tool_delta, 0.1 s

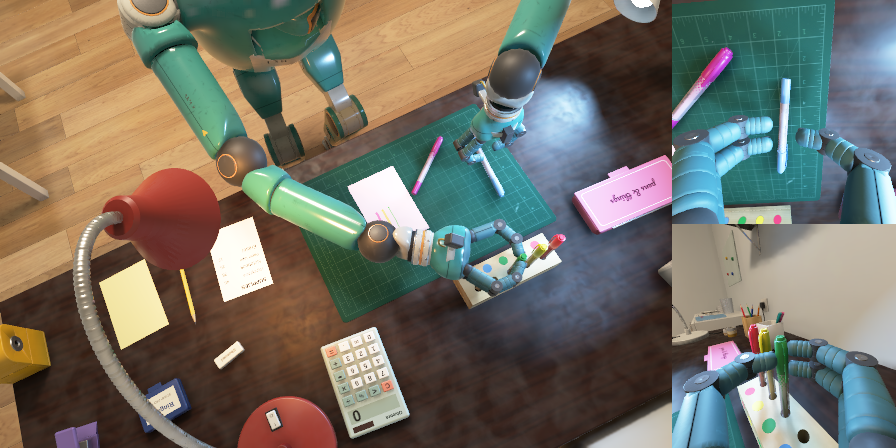R 217 747 206, 98 -2 -19, -19 2 -98, 8, tips 0 -15 130, 12 10 132, -12 10 132. L 199 833 454, 0 100 0, 95 0 31, 22, tips 0 20 129, 12 -19 130, -12 -19 131. Base. Camera 1619, -11 93 35, 99 11 0

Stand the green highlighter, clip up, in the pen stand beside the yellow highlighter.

R500500500500500500504t500498499i500504499m500503499 L499502518500500500501t500500500i500501500m500499500 B500500500
